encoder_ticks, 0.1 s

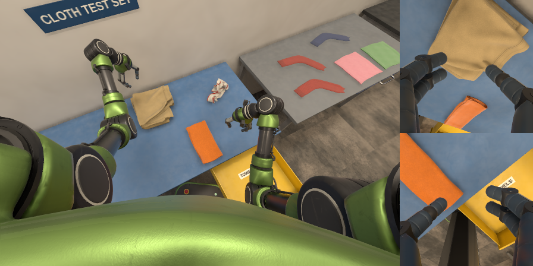R joints 1 0 122 43 -109 114, 449 -151 1052, 4 1 -100, -9 -100 -1, 50, tips 0 -34 145, 12 33 146, -12 33 146. L joints 26 36 75 32 -87 128, 672 438 1083, 0 0 -100, 85 -52 0, 50, tips 0 34 145, 12 -33 147, -12 -33 146. Torso joints 758. Base. Head 5 66. Camera 94 6 1740, 40 3 -91, 9 -100 0
2055,2050,3436,2541,807,3340,50,0,-34,145,12,33,146,-12,33,146,2338,2463,2897,2418,1059,3508,50,0,34,145,12,-33,147,-12,-33,146,758,0,0,2048,2105,2798

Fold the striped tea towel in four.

2056,2052,3433,2542,807,3338,51,0,-34,145,12,34,147,-12,34,147,2337,2463,2896,2416,1060,3509,51,0,34,145,12,-33,147,-12,-34,146,758,3,0,2039,2104,2797
